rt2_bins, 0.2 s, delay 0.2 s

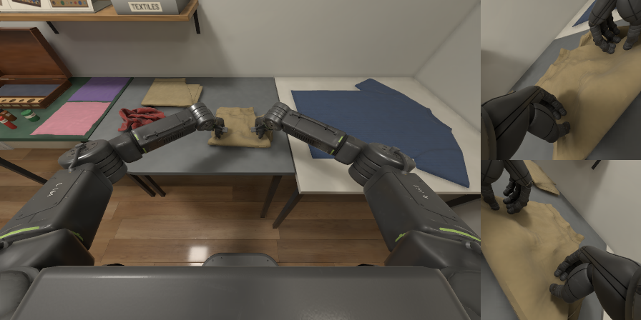R 631 -83 20, 1 1 -100, 97 25 1, 13, tips 14 26 104, 18 52 105, 4 53 105, -11 47 102, -23 49 92. L 630 92 19, 0 0 -100, -97 25 0, 13, tips 13 -30 103, 17 -54 104, 3 -56 105, -10 -52 103, -23 -53 92. Base. Head 0 54. Camera 126 0 534, 58 0 -81, 0 -100 0

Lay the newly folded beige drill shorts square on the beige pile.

0 125 128 128 128 128 128 214 128 128 128 128 128 128 128 127 128 128 127 128 128 127 128 125 128 128 128 128 128 199 128 129 128 128 128 128 128 128 128 128 128 128 128 128 128 128 128 128 128 128
